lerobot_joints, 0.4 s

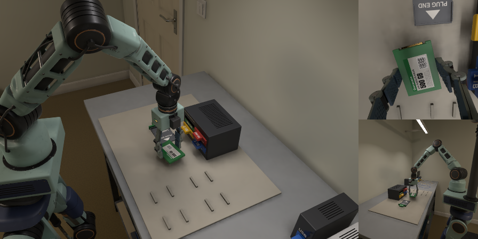R joints 23 40 41 116 -41 39 -72, 461 75 64, 1 0 -100, 89 45 1, 69. Torso joints 441. Base. Camera 341 -728 846, 15 77 -62, 98 -19 1
{"j1.pos": 23.3, "j2.pos": 39.5, "j3.pos": 40.8, "j4.pos": 115.9, "j5.pos": -41.3, "j6.pos": 39.0, "j7.pos": -72.4, "grip.pos": 50, "t1.pos": 440.9, "forward.pos": 0.0, "left.pos": 0.0, "turn_left.pos": 0.0}

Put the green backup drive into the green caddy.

{"j1.pos": 13.2, "j2.pos": 36.4, "j3.pos": 31.2, "j4.pos": 115.4, "j5.pos": -32.1, "j6.pos": 35.8, "j7.pos": -38.5, "grip.pos": 43, "t1.pos": 440.9, "forward.pos": 0.1, "left.pos": 0.0, "turn_left.pos": 0.0}
